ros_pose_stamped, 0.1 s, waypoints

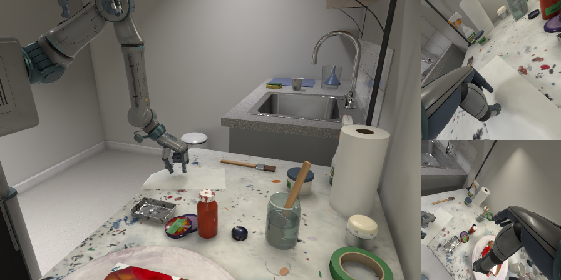R 416 119 519, 0 0 -100, 92 38 0, 93, tips 15 -10 122, 21 103 119, 4 105 123, -13 105 119, -28 101 98. L 414 387 27, 4 2 -100, -92 -38 -5, 14, tips 14 -23 123, 15 -69 123, 7 -36 86, -8 -31 79, -18 -32 70. Camera 916 -322 476, -43 82 -37, 89 46 -2
right_pose: {position: {x: 0.4157, y: 0.1195, z: 0.5194}, orientation: {x: -0.557, y: -0.831, z: 0.000, w: 0.001}}
right_gripper: {position: 0.0931}
right_thumb: {thumb_x: 0.0148, thumb_y: -0.0097, thumb_z: 0.1220}
right_index: {index_x: 0.0213, index_y: 0.1034, index_z: 0.1191}
right_middle: {middle_x: 0.0039, middle_y: 0.1051, middle_z: 0.1229}
right_ring: {ring_x: -0.0126, ring_y: 0.1054, ring_z: 0.1195}
right_little: {little_x: -0.0284, little_y: 0.1015, little_z: 0.0984}
left_pose: {position: {x: 0.4142, y: 0.3866, z: 0.0274}, orientation: {x: -0.831, y: 0.556, z: -0.012, w: 0.019}}
left_gripper: {position: 0.0143}
left_thumb: {thumb_x: 0.0145, thumb_y: -0.0235, thumb_z: 0.1225}
left_index: {index_x: 0.0149, index_y: -0.0691, index_z: 0.1230}
left_middle: {middle_x: 0.0065, middle_y: -0.0364, middle_z: 0.0865}
left_ring: {ring_x: -0.0084, ring_y: -0.0315, ring_z: 0.0785}
left_little: {little_x: -0.0182, little_y: -0.0321, little_z: 0.0705}

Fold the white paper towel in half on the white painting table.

right_pose: {position: {x: 0.4155, y: 0.1197, z: 0.5195}, orientation: {x: -0.557, y: -0.831, z: 0.000, w: 0.000}}
left_pose: {position: {x: 0.4065, y: 0.3826, z: 0.0365}, orientation: {x: -0.815, y: 0.560, z: -0.088, w: 0.121}}
left_gripper: {position: 0.0118}
left_thumb: {thumb_x: 0.0153, thumb_y: -0.0264, thumb_z: 0.1216}
left_index: {index_x: 0.0150, index_y: -0.0686, index_z: 0.1232}
left_middle: {middle_x: 0.0065, middle_y: -0.0356, middle_z: 0.0851}
left_ring: {ring_x: -0.0082, ring_y: -0.0311, ring_z: 0.0765}
left_little: {little_x: -0.0179, little_y: -0.0323, little_z: 0.0709}
